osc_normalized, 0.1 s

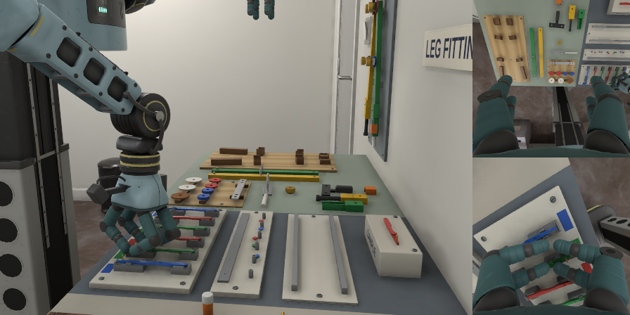R 277 -330 9, -4 -8 -100, -89 46 0, 4, tips 19 -10 109, 19 10 109, -19 10 109, -19 -10 109. L 434 125 409, 0 0 -100, 0 -100 0, 112, tips 19 66 131, 19 -66 131, -19 -66 131, -19 66 131. Base. Camera 515 -957 316, -13 97 -23, 99 13 -1

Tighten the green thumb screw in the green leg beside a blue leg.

[0.000, 0.000, 0.000, 0.008, 0.002, -0.027, 1.00, 0.000, 0.010, 0.000, 0.000, -0.011, 0.000, 0.000, -0.011, 0.000, 0.000, 0.011, 0.000, 0.000, 0.000, 0.000, 0.000, 0.000, 0.000, -1.00, 0.000, 0.000, 0.000, 0.000, 0.000, 0.000, 0.000, 0.000, 0.000, 0.000, 0.000, 0.000, 0.000, 0.000, 0.000]
